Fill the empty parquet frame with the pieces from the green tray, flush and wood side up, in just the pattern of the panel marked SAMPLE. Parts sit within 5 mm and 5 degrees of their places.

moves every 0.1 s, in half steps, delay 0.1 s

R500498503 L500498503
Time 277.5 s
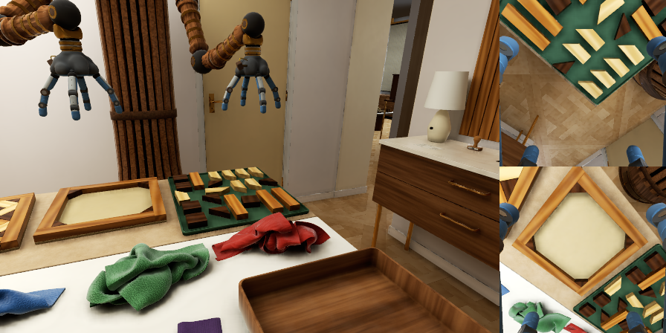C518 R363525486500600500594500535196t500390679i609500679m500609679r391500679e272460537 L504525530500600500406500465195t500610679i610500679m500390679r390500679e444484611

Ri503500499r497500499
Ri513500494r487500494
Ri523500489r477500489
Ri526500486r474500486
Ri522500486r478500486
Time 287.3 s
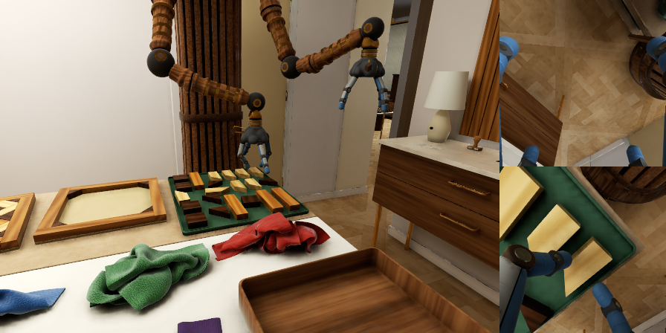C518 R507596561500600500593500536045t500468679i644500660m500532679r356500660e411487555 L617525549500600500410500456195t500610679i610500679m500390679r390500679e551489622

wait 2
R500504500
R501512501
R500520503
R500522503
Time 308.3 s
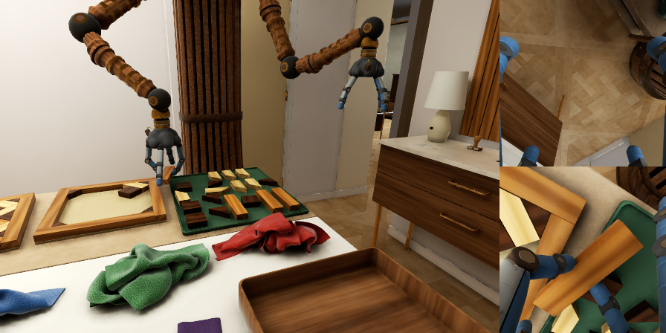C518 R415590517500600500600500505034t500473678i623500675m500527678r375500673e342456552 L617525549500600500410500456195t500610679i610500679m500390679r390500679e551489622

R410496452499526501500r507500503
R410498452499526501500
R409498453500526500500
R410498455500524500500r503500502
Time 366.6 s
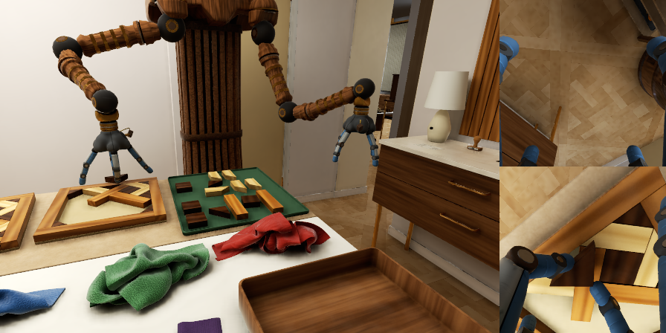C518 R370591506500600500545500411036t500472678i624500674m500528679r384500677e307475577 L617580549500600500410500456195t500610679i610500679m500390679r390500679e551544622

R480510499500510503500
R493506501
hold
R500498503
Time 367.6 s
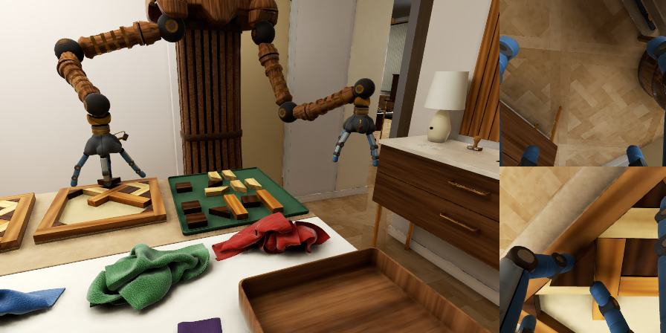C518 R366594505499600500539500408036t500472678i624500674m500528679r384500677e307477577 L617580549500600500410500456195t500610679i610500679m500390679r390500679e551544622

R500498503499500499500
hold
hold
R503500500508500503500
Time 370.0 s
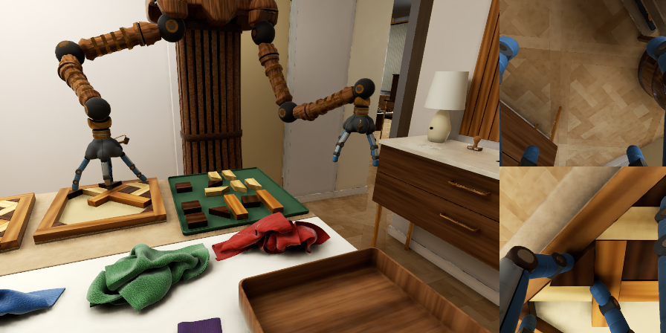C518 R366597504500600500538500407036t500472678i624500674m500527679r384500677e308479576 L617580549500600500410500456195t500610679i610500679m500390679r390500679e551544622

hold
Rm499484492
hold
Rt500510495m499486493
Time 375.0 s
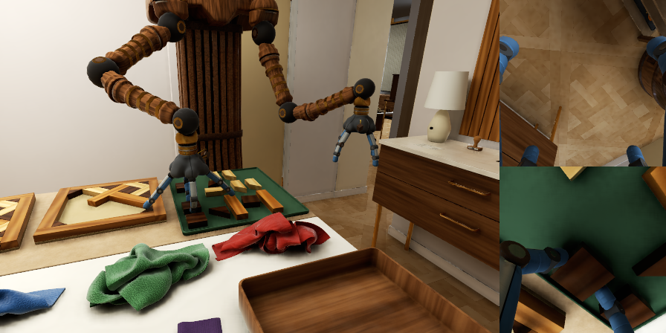C518 R452602470500600500535500406055t500462679i643500660m500537678r357500660e368496523 L617580549500600500410500456195t500610679i610500679m500390679r390500679e551544623

Rt500512495i492500506m500483493r509500507
R501494501i492500506r509500507
R501484501i492500505r507500505
R500474503i492500505r507500505
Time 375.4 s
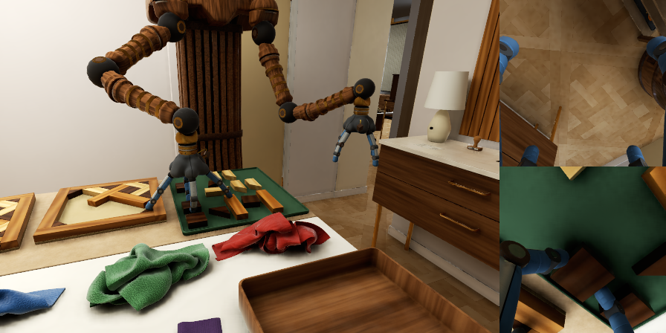C518 R452601470500600500535500406054t500463678i635500666m500536678r365500667e368496523 L617580549500600500410500456195t500610679i610500679m500390679r390500679e551544623

R499466501i492500505r504500503
R496464501500502500500i492500504r504500502
R486468502500506500500i493500504r502500501
R469474499500514500500i493500504e480488505
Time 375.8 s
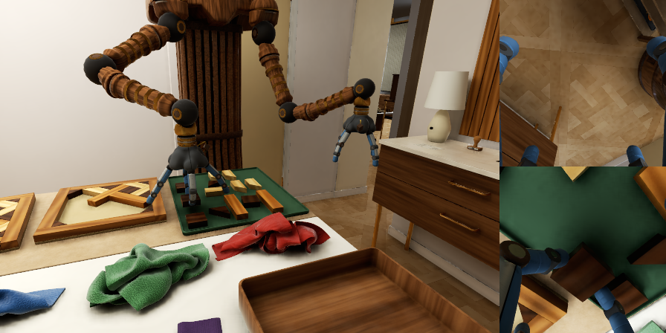C518 R451594470500600500534500406054t500463678i625500672m500536678r372500671e366493522 L617580549500600500410500456195t500610679i610500679m500390679r390500679e551544623

R452478498500520500500r504500502e470490511
R431484498501528499500i495500503e457494521
R410490496501538499500i495500503r505500503
R400494494500542500500r505500502
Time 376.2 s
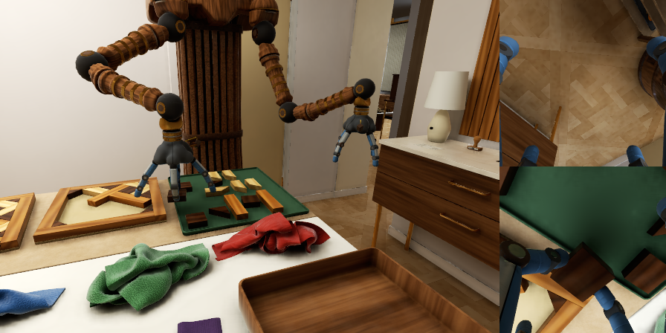C518 R438590469500600500516500401054t500463678i619500675m500536678r376500673e357491526 L617580549500600500410500456195t500610679i610500679m500390679r390500679e551544623

R395498495501544501500e446504541
R395498495501544501500e450502540
R401500496500542500500i499500500m500484494r504500502e457504539
R415504496500536500500
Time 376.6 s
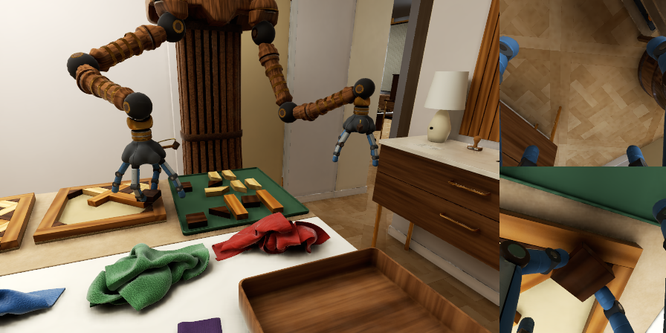C518 R415590467501600500482500402054t500463678i616500677m500536678r380500675e343492536 L617580549500600500410500456195t500610679i610500679m500390679r390500679e551544623

R432506497500528503500
R455510498500518503500
R476512500499510501500
R489508502499506501500
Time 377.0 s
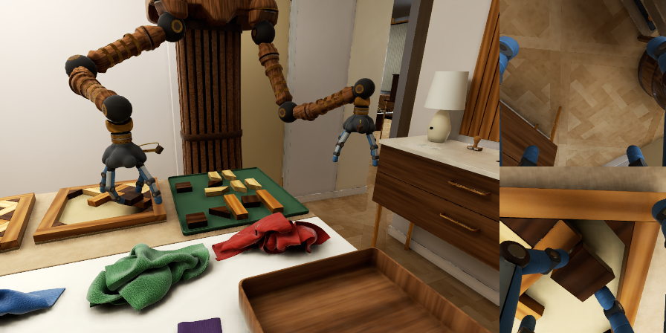C518 R401592466500600500463500407054t500463678i615500677m500537678r383500677e337494543 L617580549500600500410500456195t500610679i610500679m500390679r390500679e551544623

R496502504
hold
hold
hold
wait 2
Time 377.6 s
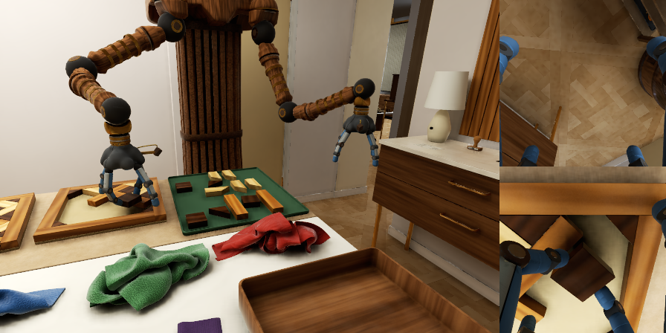C518 R400594466500600500462500408054t500463678i615500677m500537678r383500677e336495544 L617580549500600500410500456195t500610679i610500679m500390679r390500679e551544623

R501498501
hold
R501496501
R501496501
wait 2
R501502501
R501506501
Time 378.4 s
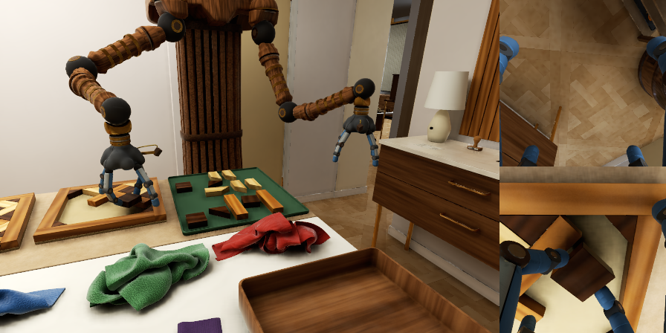C518 R400594466500600500462500408054t500463678i615500677m500537678r383500677e336495544 L617580549500600500410500456195t500610679i610500679m500390679r390500679e551544623

R501510504
R501510504
R501506504
R501504504
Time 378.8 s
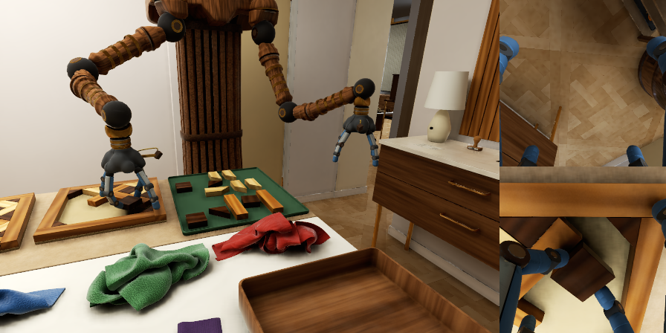C518 R401596466500600500462500408054t500463678i615500677m500537678r384500677e337496544 L617580549500600500410500456195t500610679i610500679m500390679r390500679e551544623

R503502506
R503500506e505498493
Re503496492
hold
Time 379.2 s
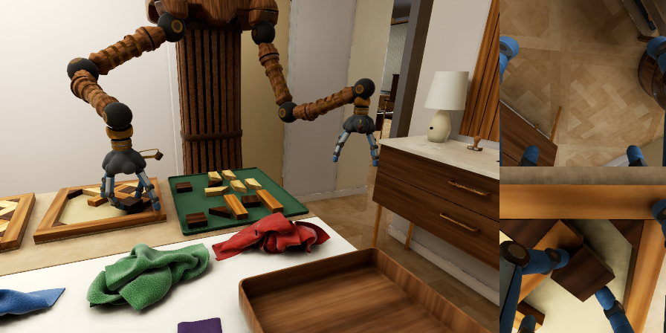C518 R401597467500600500462500408054t500463678i615500677m500537678r384500677e337496544 L617580549500600500410500456195t500610679i610500679m500390679r390500679e551544623

hold
hold
Rt500506498m500491497
R503500503t500501500m500499500
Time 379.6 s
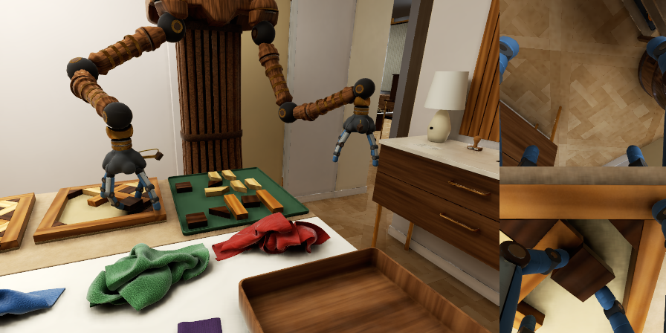C518 R401597467500600500462500408054t500463678i615500677m500537678r384500677e337496544 L617580549500600500410500456195t500610679i610500679m500390679r390500679e551544622

R503498503t500499500m500501500
R500494503t500498500m500501500
R500486503t500497499m500501499
R503480503m500502499
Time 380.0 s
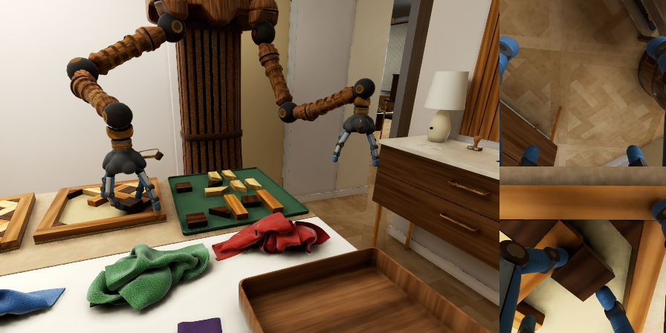C518 R401597467500600500462500408058t500461678i615500677m500539679r384500677e337496544 L617580549500600500410500456195t500610679i610500679m500390679r390500679e551544622

R511480503500498500500t500498500i510500495m500503500r490500495
R522480507500496500500i517500491r483500490
R541484509500494500500t500499501i517500491r483500490
R559488511500490500500t500499501i516500490r484500489e528496472
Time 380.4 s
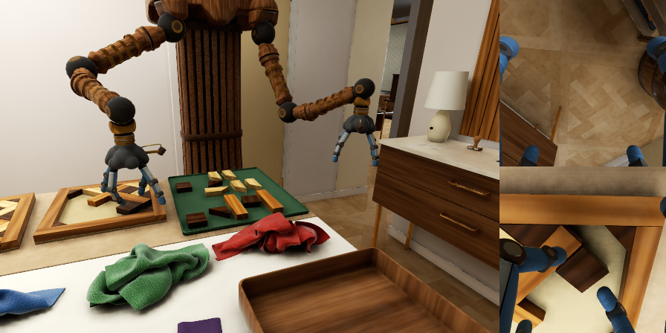C518 R404593467500600500463500407063t500459678i626500671m500541679r373500671e337495543 L617580549500600500410500456195t500610679i610500679m500390679r390500679e551544623

R583490514500486500500i514500490m500501500r486500490e541500462
R600492517500484500500i512500491r489500491e550502457
R608496520500482500500i508500493r493500494e559508454
R610498519500482500500e566510456
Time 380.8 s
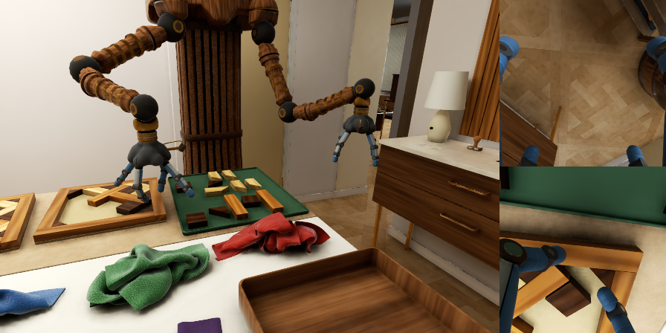C518 R424591470500600500474500403065t500458679i643500660m500542679r356500660e344495537 L617580549500600500410500456195t500610679i610500679m500390679r390500679e551544623

R611498521500482500500i501500499e571508456
R610498519500480500500i505500496r497500497e574506457
R610498519500480500500i505500496e577506460
R611496521499482499500e581506461
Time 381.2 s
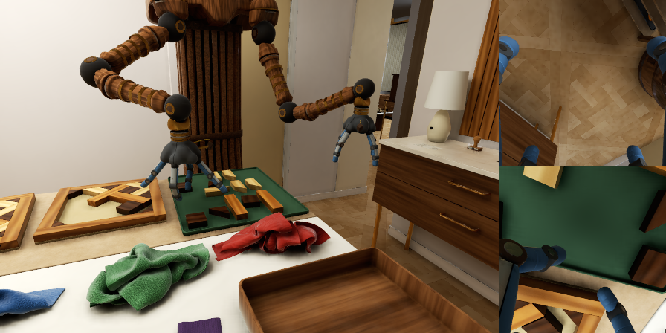C518 R448592474499600500489500401065t500458679i644500659m500542679r359500662e359496527 L617580549500600500410500456195t500610679i610500679m500390679r390500679e551544623

R611496521499482499500r497500497e585506466
R610498519499482499500r497500497e589504467
R611498521500482497500r497500497e592502470
R610498519499482499500r497500497e596502475
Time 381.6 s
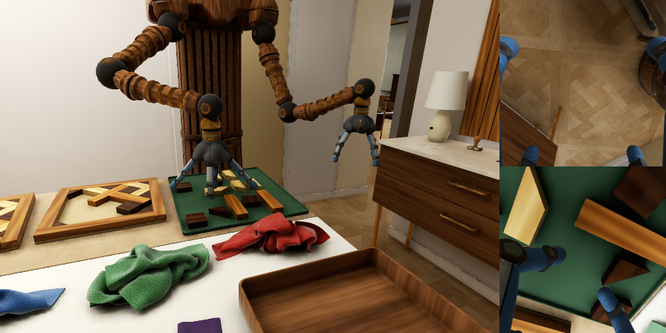C518 R473591478499600500503500400065t500458679i645500659m500542679r361500663e377497519 L617580549500600500410500456195t500610679i610500679m500390679r390500679e551544623

R604500519499482499500r497500497e596500480
R593502518500484500500e590500486
R576506515499486499500r495500496e574504492
R559510511499490499500r494500495e558506498
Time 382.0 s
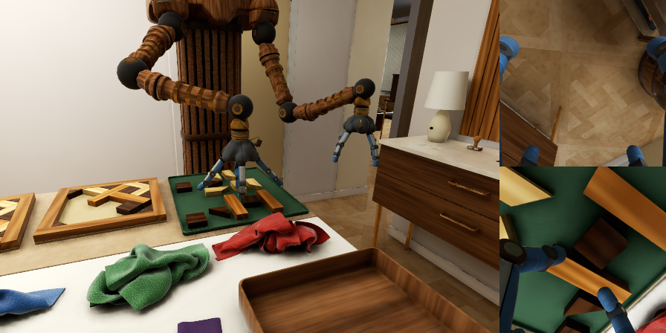C518 R497593482499600500517500401065t500458679i645500659m500542679r363500665e401497514 L617581549500600500410500456195t500610679i610500679m500390679r390500679e551544623

R535512509499494499500e541506500
R518514505499496499500r495500496
Rr495500496
hold
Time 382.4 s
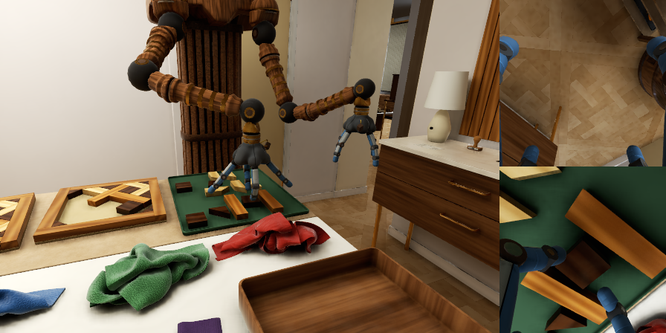C518 R503595484499600500520500402065t500458679i645500659m500542679r359500662e407498515 L617580549500600500410500457195t500610679i610500679m500390679r390500679e551544623

R499498501r497500497
Rr497500497
hold
Rr496500496
R496498501
hold
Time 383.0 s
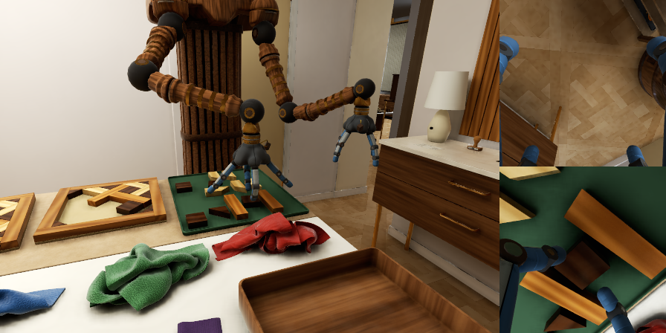C518 R503595483500600500520500402065t500458679i645500659m500542679r357500660e406498515 L617580549500600500410500456195t500610679i610500679m500390679r390500679e551544623

Rr497500497
hold
hold
R500506503
R500514503r497500497
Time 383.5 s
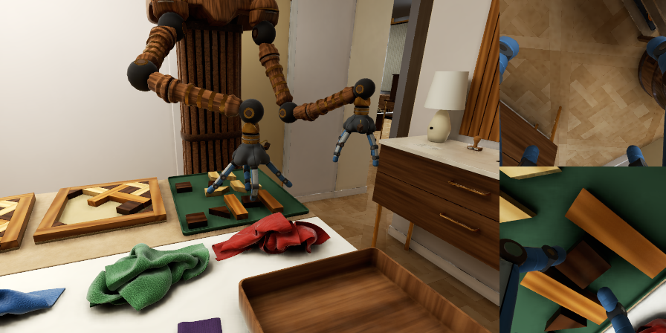C518 R503595483500600500520500402065t500458679i645500659m500542679r358500661e406498515 L617580549500600500410500456195t500610679i610500679m500390679r390500679e551544623

R500520503
R500522503
R500520503r497500497
R499512501
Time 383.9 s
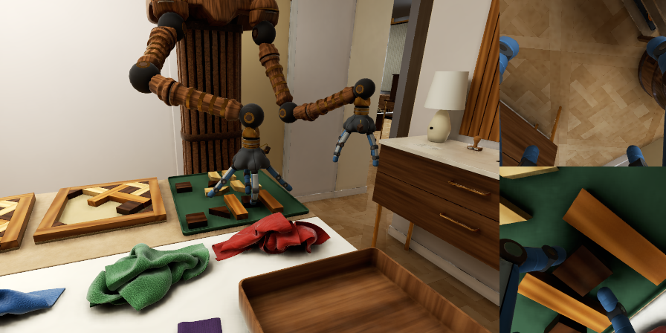C518 R503600483500600500520500402065t500458679i645500659m500542679r359500662e408500516 L617580549500600500410500456195t500610679i610500679m500390679r390500679e551544623

R499504501r497500497
Rr497500497
Rr497500497
Rr493500494
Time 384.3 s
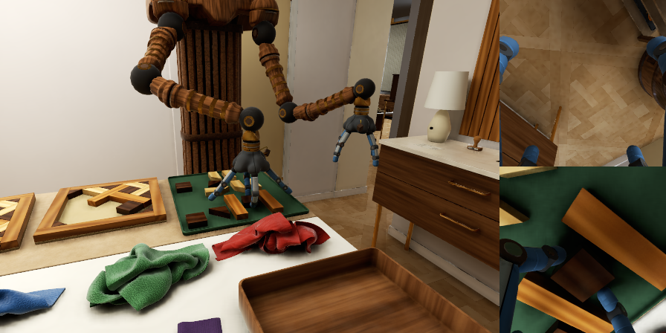C518 R503602483500600500520500402065t500458679i645500659m500542679r361500664e408501516 L617580549500600500410500456195t500610679i610500679m500390679r390500679e551544623

R499498501t500503500m500498500
Rt500505500m500495500r493500494
Rt500505500
Rt500504500m500495500
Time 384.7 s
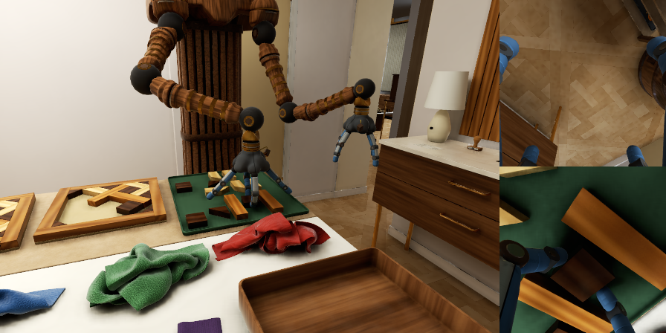C518 R503602483500600500520500402059t500461679i645500659m500540679r355500658e408501516 L617580549500600500410500456195t500610679i610500679m500390679r390500679e551544623

Rt500503499i501500499m500496499
Rt500507497i498500502m500490496r503500503
Rt500512494i494500505m500483492r508500506
Ri491500507m500483492r509500508
R499496501t500512495i490500507m500482493r508500506
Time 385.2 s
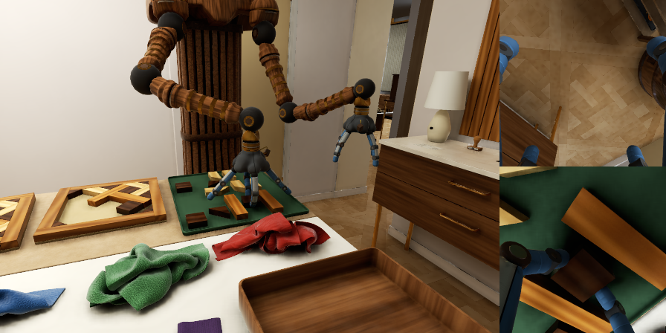C518 R503602483500600500520500402054t500464678i640500663m500537678r359500662e408501516 L617580549500600500410500456195t500610679i610500679m500390679r390500679e551544623

R499488501i493500505r508500506
R499480501i497500502r508500506
R500470503r508500505e502484493
R497464503r508500505e499480490
